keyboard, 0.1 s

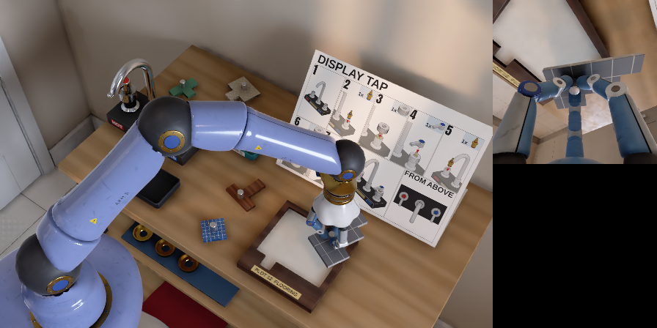R 174 1120 669, 2 100 -1, 98 -2 -22, 8, tips 0 -12 146, 9 6 145, -11 6 145. Base. Camera 1212, 0 79 61, 100 0 0

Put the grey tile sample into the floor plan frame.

> a4 w4 e4 z4
